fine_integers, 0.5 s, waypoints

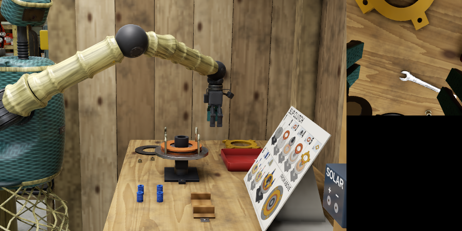R 804 223 110, 0 0 -100, 16 -99 0, 112. Base. Camera 881 -1688 512, -13 97 -19, 99 14 1
80415,22278,11000,31272,2509,-21,11200,0,0,0

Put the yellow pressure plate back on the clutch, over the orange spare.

90471,23087,7236,31275,2510,-71,3993,-4,0,-1
